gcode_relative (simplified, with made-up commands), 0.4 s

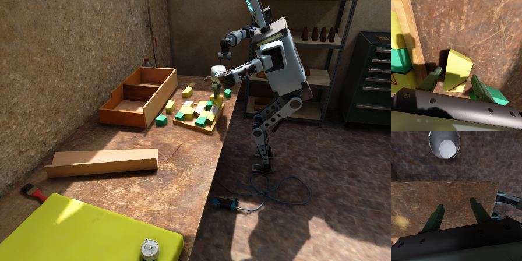R 450 -262 131, 0 0 -100, -98 -21 0, 61. L 442 163 49, 0 0 -100, -11 -99 0, 71. Base. Camera 103 2030 1007, 22 -80 -56, -97 -25 -3

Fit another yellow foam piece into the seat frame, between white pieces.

T2 G91 G1 X0.0 Y0.0 Z0.0 A0.0 B0.0 C0.0 S44.5
